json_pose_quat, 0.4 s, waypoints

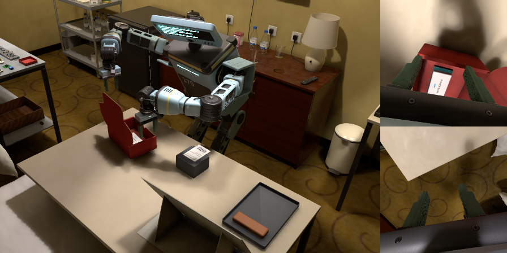R 457 -317 181, 1 0 -100, 100 -10 1, 50. L 519 105 125, 0 -1 -100, 100 -4 0, 70. Base. Camera 1335 1268 1109, -57 -60 -56, -74 67 3
{"right": {"position": [0.457, -0.317, 0.181], "rotation": [0.002, 0.741, 0.672, 0.002], "gripper": 0.050}, "left": {"position": [0.519, 0.105, 0.125], "rotation": [0.003, 0.722, 0.692, -0.001], "gripper": 0.070}, "base": [0.000, 0.000, 0.000]}

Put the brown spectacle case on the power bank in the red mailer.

{"right": {"position": [0.457, -0.318, 0.182], "rotation": [0.003, 0.741, 0.672, 0.002]}, "left": {"position": [0.512, 0.261, 0.121], "rotation": [0.004, 0.704, 0.710, -0.003]}}
